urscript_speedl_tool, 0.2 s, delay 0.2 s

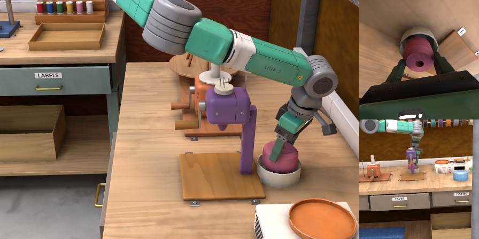R 256 639 1026, -22 96 17, -61 0 -79, 75. Base. Camera 718, 0 47 88, 100 0 0

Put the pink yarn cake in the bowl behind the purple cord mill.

speedl(in_tool([0.008, 0.002, 0.026, 0.00, -0.01, 0.00]), a=5)
rq_move(17)
set_base([0.000, 0.000, 0.00])
